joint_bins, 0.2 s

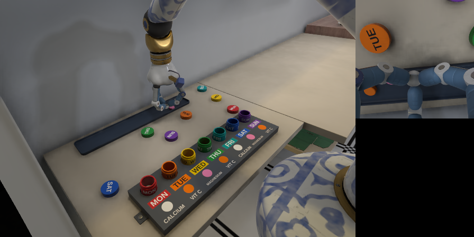R joints -5 48 -11 82 11 50 -61, 608 -26 40, 1 -1 -100, 63 78 0, 14, tips 0 -16 132, 12 7 132, -13 8 132. Torso joints 512. Base. Camera 132 347 395, 62 -55 -56, -69 -72 -5

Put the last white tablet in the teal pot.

127 104 128 166 125 115 118 0 128 128 128 128 128 128 128 128 128 128 128 128 128
